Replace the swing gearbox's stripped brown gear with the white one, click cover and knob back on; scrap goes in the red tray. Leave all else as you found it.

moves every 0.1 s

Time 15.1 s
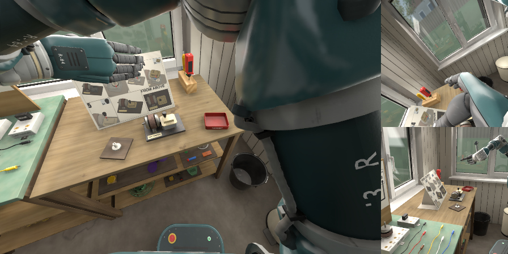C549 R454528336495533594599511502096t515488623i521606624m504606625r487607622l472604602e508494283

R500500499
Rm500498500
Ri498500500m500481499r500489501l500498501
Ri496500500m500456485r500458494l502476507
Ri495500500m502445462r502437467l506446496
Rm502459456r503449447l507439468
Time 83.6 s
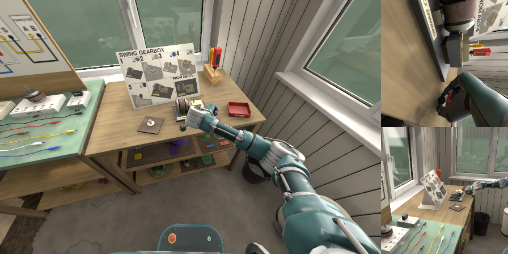C550 R536625372570571510492494600008t515530625i515562626m506543574r490540566l479539559e573597298

Rt500501500i500496499
Rt500505498i501493497m500500499r500500499l500500499
Rt501510497i502489496m500500497r500500497l500500497
R499498499t501513496i502489496
R499496499t502514496i502489496m500500497r500500497
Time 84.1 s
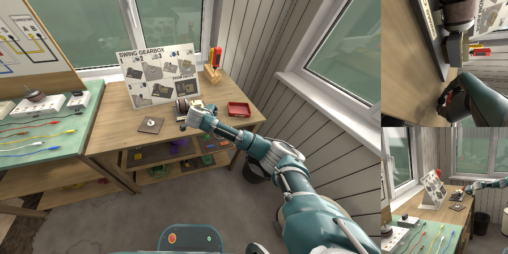C550 R536625372570571510492494600006t515530624i516559626m506543572r490540563l479539557e573597298

R500494499500500502500t501513496m500500497r500500497l501501498
R500494499500500505500t501512497m500500497l501501498
R500494499500500508500m500500497r500500497l501501498
R500495500499500510500m500500497r500501497l500500498
R501496500499500512500
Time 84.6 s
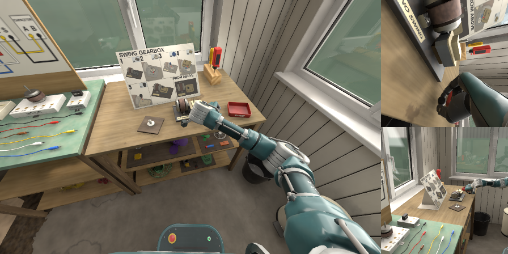C550 R536623372560579509493494600006t515530624i516560625m506544567r490541559l479540554e576597297

R502496499499500513500m500500497r500501497l500500498
R502495499499500515500
R502495500499500516500m500500497r500501498l500501498
R502496500499500517500e514500491
R502496499498500518500
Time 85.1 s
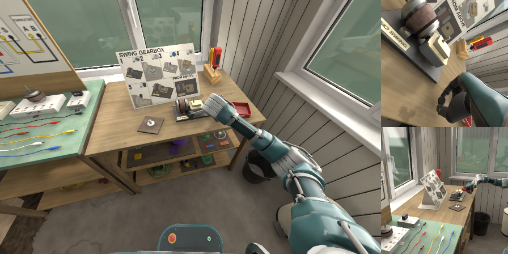C550 R536621372534594507494494600006t515530624i516560625m506544564r490542556l478541551e582598292

R503495499498500519500t502513497m500501499r500501499
R503496499499500519500
R503497499499500519500
R503497500499500519500
R503498500498500519500
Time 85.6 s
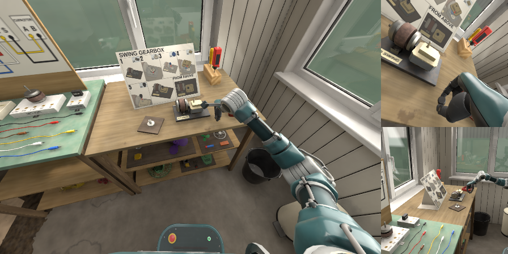C550 R537620372499600505496495600007t516530625i516560625m506545563r490543556l478541551e588600285

R503499499498500518500
R502499499499500518500
R503499500499501518500
R503500500499501517500
R502500499499500515500
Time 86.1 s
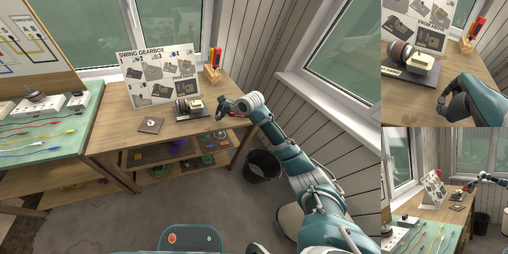C550 R537620372467594503498496600007t516530625i516560625m506545563r490543556l478541551e592603278

R502500499499500514500
R502500500499500513500
R501500500499500511500
R500500499500500509500
R500500499500500506500
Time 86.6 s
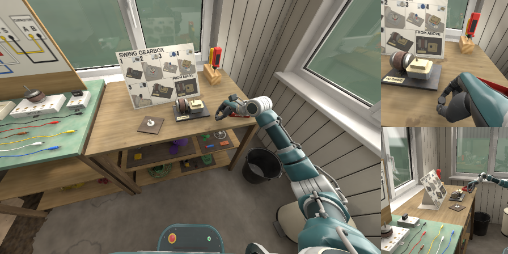C550 R537620372448585502498497600007t516530625i516560625m506545563r490543556l478541551e593606274

hold
R499499499500500501500
hold
hold
R496503500499500500500
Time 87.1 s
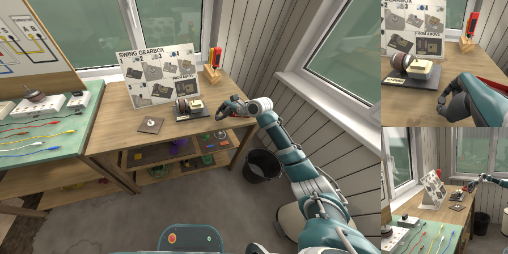C550 R537620372447585502499497600007t516530625i516560625m506545563r490543556l478541551e593607273

R494507500497500501500
R494507500497500501500
R496505500498500501500
R497504500
R498504499
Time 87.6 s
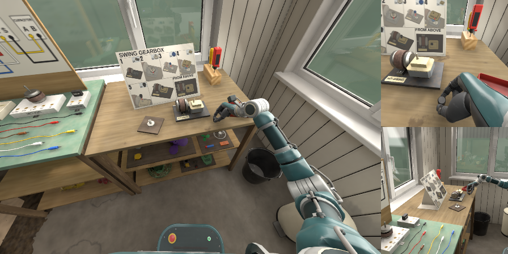C550 R535623372445584498498501600007t516530625i516560625m506545563r490543556l478541551e591608274

hold
hold
hold
Rt501506498i500494498
Rt501500500i500499500
Rt500499500i500501500
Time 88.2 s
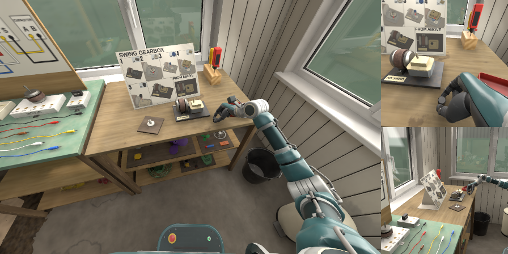C550 R535624372445584498498501600008t516530625i516560626m506545563r490543556l478541551e591608274

Rt500499500i501502500
Rt500498500i500502500
Rt500497500i500503500
Rt499495500i499506500m500499504r500500503l500500502
Rt499497500r500499503l500499503
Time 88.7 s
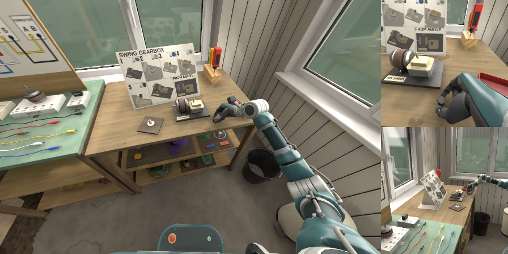C550 R535624372445584498498501600014t516526625i516565626m506544564r490543556l478541551e591608274

Rm500498505r500498507l501498506
Rm500500506r500499504
R499494499t500501500l500500503
R499484499m500501504r500500502l500500502
R498472501501499496500l500500502
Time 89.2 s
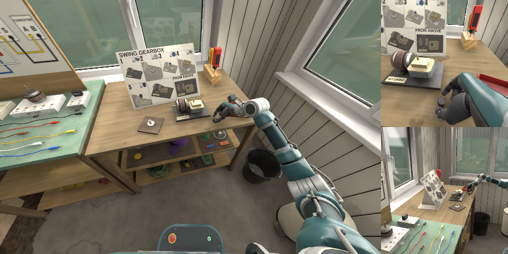C550 R535621372445584498498501600016t515525625i515569626m507543572r490541562l478540557e592607275

R495463502502496490500m500500502r500500502
R490461505502495485500m500500502r500500502
R484465508502494484500
R479471511502494484500
R475478514502494484500r500499501
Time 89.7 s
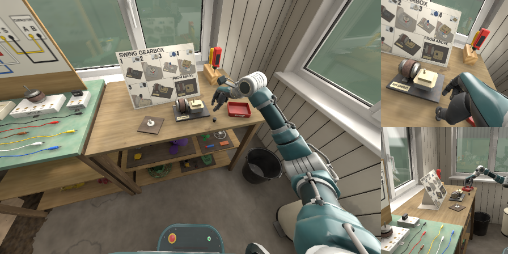C550 R530603376467595497490499599016t515525625i515569626m507543574r490541565l479539559e588596290

R470484518503495484500l500500501
R465490521503495485500
R465495521503495486500
R469498519502495488500
R476499514502497491500
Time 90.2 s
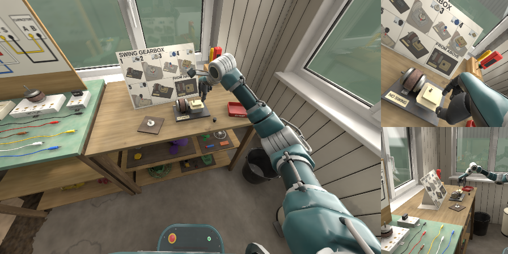C550 R515599387494600499480500598016t515525625i515569626m507543574r490540566l478539560e571585305

R483499509502498494500
R490499505501499496500
hold
hold
hold
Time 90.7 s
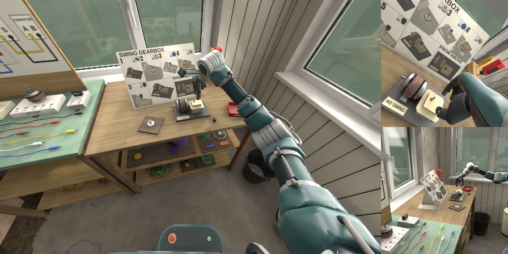C550 R510599390500600500478500598016t515525625i515569626m507543574r490540566l478539560e565583308

R499509498t500495500i500504500
R498519498t500490500i500509500e504507496
R499523499e504509495
R500520499
R499516498
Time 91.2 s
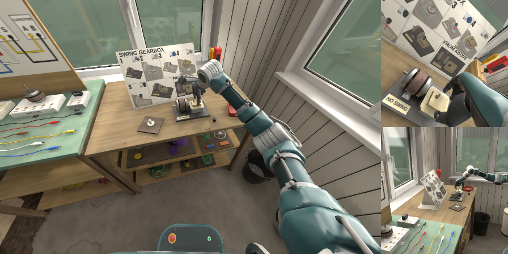C550 R510607390500600500478500598029t515516625i515577626m507543574r490540566l478539560e567586306

R499511499
R499505499
R499502499
hold
hold
Ri500501500
hold
R499501499
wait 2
Rt500506500i500495500
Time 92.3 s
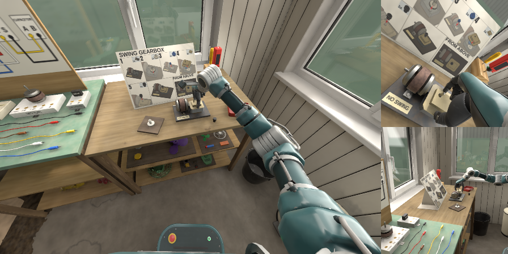C550 R510610390500600500478500598030t515515625i515578626m507543574r490540566l478539560e567588306

hold
Ri500495500
R499501498t500505500i500494500
Rt500500499i500494500
Ri500493500
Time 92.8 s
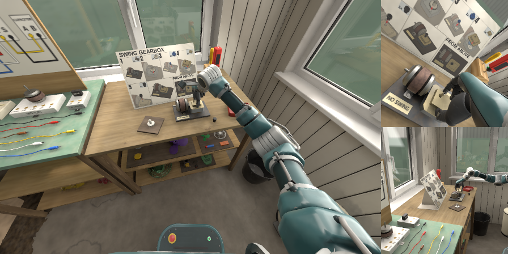C550 R510610390500600500478500598023t515521625i515574626m507543574r490540566l478539560e567588306

Rt500499500i500492500
Ri500492499
hold
Rt501517496i503479494m500500499r500500499l501500499
Rt503534489i506464486m500500497r500500497l501500497
Rt505545480i509454475
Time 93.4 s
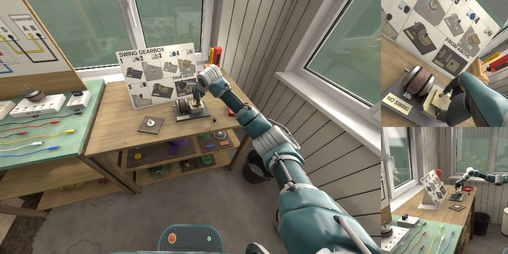C550 R510610390500600500478500598019t515522624i515569626m507543573r490540565l479539559e567588306

R499499498m500500497r500500497
R499495498t504544480i508453474m500500497r500500497l500500498
R499490499m500500497l500500498
R499486499t505542481m500500497r500500497l500500498
R499484499m500500497r500500497l501501498
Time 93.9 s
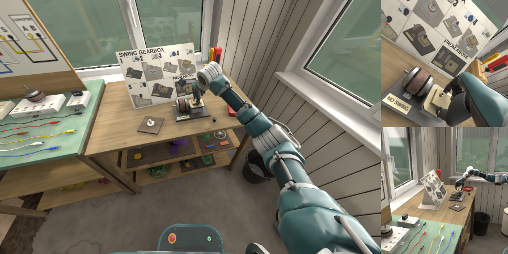C550 R510607390500600500478500598017t515525624i515571625m507544568r491540561l479540555e567586306

R499480500
R499478500m500500497r500501498l500501498
R499481499
R500487499
R499494499m500501498r499501499l500501498
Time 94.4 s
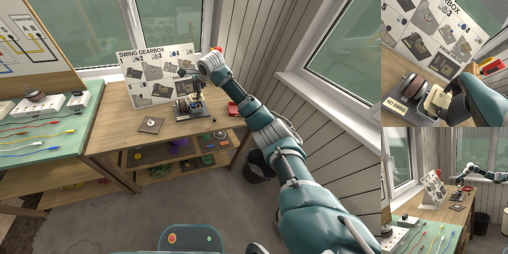C550 R510598390500600500478500598017t515525624i515571625m507544564r491541558l479541553e566582308

R499498499
hold
Rr500501499
R505500502t504536485i508457480
R515500507t503532488i507460483r500501499
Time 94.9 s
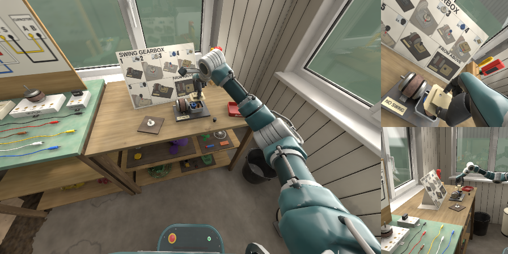C550 R512598391500600500478500598018t515524624i515570625m507545563r490542556l478542551e566582308

R527499514t503530489i507463485r500501499
R538499520t503528491i506465487
R544502522t502527492i506467488
R545507522i506469489
R538515519t502528491i505470489
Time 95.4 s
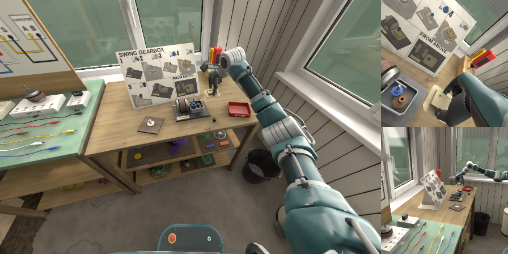C550 R533600402500600499478501598020t515521624i514568625m507545563r490543556l478542551e571579307

R526525513t502528492i505472490
R514534506500500500500
R505538502e500513495
R501535500t502527492i505472490
R499529499
